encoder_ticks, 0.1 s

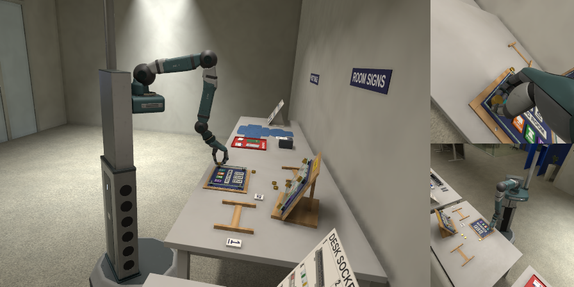R joints 34 68 121 -46 0, 416 -223 48, 0 0 -100, 83 -56 -1, 18, tips 15 29 124, 24 62 125, 7 61 125. Torso joints 887. Base. Camera -488 -1464 606, 55 79 -28, 83 -56 5
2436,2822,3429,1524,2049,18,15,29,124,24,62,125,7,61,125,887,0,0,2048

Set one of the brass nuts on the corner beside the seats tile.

2433,2822,3431,1522,2051,3,16,41,121,23,56,123,6,56,123,887,0,0,2048
